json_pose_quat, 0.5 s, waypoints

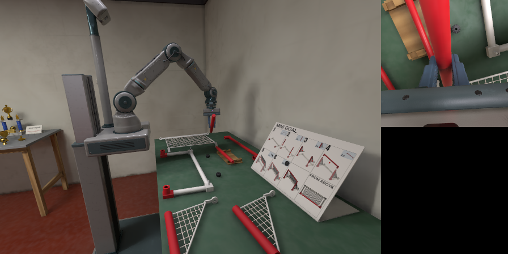R 585 88 212, -3 -15 -99, -97 22 -1, 20. Base. Camera 223 -984 492, 19 95 -24, 98 -20 -4
{"arm": {"position": [0.585, 0.088, 0.212], "rotation": [0.059, 0.621, -0.780, 0.052], "gripper": 0.020}, "base": [0.000, 0.000, 0.000]}

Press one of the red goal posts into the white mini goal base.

{"arm": {"position": [0.420, 0.146, 0.230], "rotation": [0.300, 0.505, -0.785, 0.196], "gripper": 0.001}}
